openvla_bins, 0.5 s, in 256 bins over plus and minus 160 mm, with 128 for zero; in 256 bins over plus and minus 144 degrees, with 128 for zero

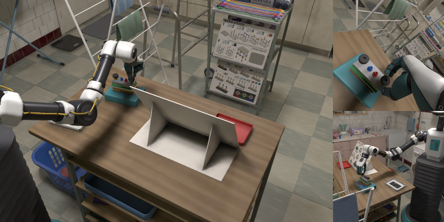R -161 -158 1507, 1 77 64, 12 -64 76, 32, tips 15 23 125, 24 70 125, 6 70 125, -10 40 65, -21 38 58. Base. Camera 993, -1 -76 -65

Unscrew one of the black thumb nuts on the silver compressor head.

128 128 129 128 169 163 85 128 128 128 128 128 128 128 128 128 128 128 129 128 129 129 128 128 128
